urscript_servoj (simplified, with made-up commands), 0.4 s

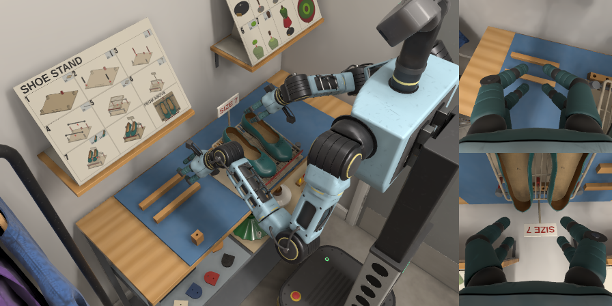R joints 43 10 -66 112 8 -103 -22, 472 23 289, 65 2 -76, -1 100 2, 76, tips 19 -46 131, 19 46 131, -19 45 131, -19 -46 131. L joints -7 21 0 120 3 -70 116, 511 331 211, 68 19 -71, 26 -97 0, 21, tips 19 18 130, 19 -19 131, -19 -18 131, -19 19 131. Torso joints 869. Base. Camera -184 835 1253, 46 -47 -75, -73 -68 -2
right: servoj([0.7561, 0.1831, -1.1476, 1.9624, 0.1319, -1.7936, -0.3796])
right: rq_move(83)
right: set_thumb([0.019, -0.046, 0.131])
right: set_index([0.019, 0.046, 0.131])
right: set_middle([-0.019, 0.045, 0.131])
right: set_ring([-0.019, -0.046, 0.131])
left: servoj([-0.1142, 0.3726, -0.0019, 2.0967, 0.0549, -1.2301, 2.0270])
left: rq_move(207)
left: set_thumb([0.019, 0.018, 0.130])
left: set_index([0.019, -0.019, 0.131])
left: set_middle([-0.019, -0.018, 0.131])
left: set_ring([-0.019, 0.019, 0.131])
set_torso([0.869])
set_base([0.000, 0.000, 0.0000])

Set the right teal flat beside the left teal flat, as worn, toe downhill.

halt
